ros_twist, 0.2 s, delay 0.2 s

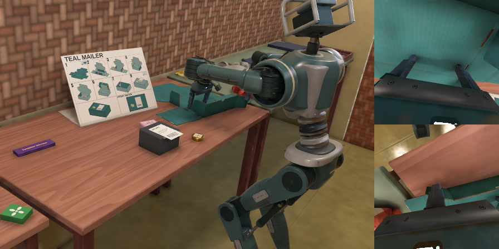R 365 -142 69, 7 10 -99, 1 99 10, 0. L 531 46 16, 17 0 -99, 1 100 0, 99. Base. Camera -648 1456 723, 60 -69 -41, -72 -69 10

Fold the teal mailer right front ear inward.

right_twist: {linear: {x: 0.177, y: -0.020, z: 0.017}, angular: {x: 0.47, y: -0.02, z: 0.00}}
right_gripper: {position: 0.001}
left_twist: {linear: {x: 0.000, y: 0.000, z: 0.000}, angular: {x: 0.00, y: 0.00, z: 0.00}}
left_gripper: {position: 0.100}
cmd_vel: {linear: {x: 0.000, y: 0.000}, angular: {z: 0.00}}
